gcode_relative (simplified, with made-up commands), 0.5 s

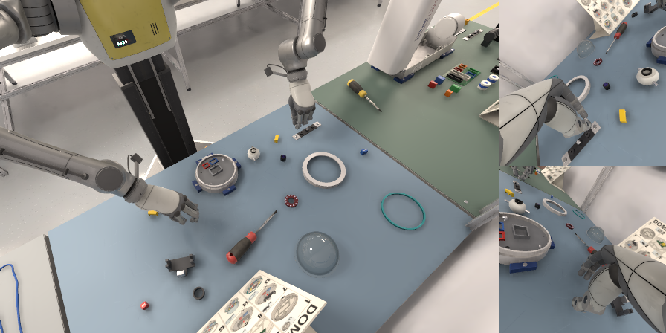R 628 -154 40, 8 10 -99, 75 65 13, 44, tips 14 21 134, 25 81 135, 7 81 135, -11 44 71. L 566 326 70, 0 0 -100, -96 26 0, 0, tips 17 -40 135, 18 -61 136, 7 -47 74, -11 -44 66. Base. Camera 1014 -154 705, -50 31 -81, 57 82 -4

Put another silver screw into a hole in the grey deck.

T1 G91 G1 X0.3 Y-0.4 Z-0.3 A0.0 B0.0 C0.0 S44.2
T2 G91 G1 X-14.6 Y-115.1 Z9.4 A0.1 B0.0 C-3.5 S0.1
